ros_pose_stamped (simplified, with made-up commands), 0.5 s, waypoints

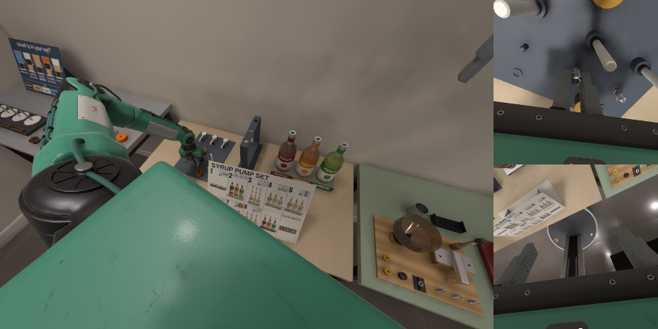R 486 -125 710, 0 0 -100, 0 -100 0, 110. L 422 602 42, 1 -1 -100, 51 -86 1, 12. Base. Head 35 54. Camera 115 44 831, 47 33 -82, 57 -82 0
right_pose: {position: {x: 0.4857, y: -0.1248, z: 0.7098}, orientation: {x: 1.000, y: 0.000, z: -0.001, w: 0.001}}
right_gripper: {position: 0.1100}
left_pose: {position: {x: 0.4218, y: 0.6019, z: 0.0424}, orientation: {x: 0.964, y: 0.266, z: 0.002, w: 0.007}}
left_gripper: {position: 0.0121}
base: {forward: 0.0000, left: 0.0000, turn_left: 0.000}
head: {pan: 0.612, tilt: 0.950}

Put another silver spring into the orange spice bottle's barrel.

right_pose: {position: {x: 0.4854, y: -0.1250, z: 0.7099}, orientation: {x: 1.000, y: 0.000, z: -0.001, w: 0.000}}
left_pose: {position: {x: 0.4393, y: 0.5717, z: 0.1809}, orientation: {x: 0.965, y: 0.262, z: 0.003, w: 0.007}}
left_gripper: {position: 0.0001}
